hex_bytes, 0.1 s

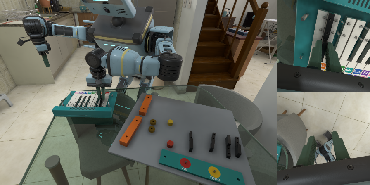R -547 343 816, 0 100 1, -61 0 79, 32. L -180 427 602, -2 100 3, -100 -2 0, 9. Base. Camera 479, 1 55 83, 100 -2 0

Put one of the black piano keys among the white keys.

800800800800800800B587FF80082080581F800F08800800800
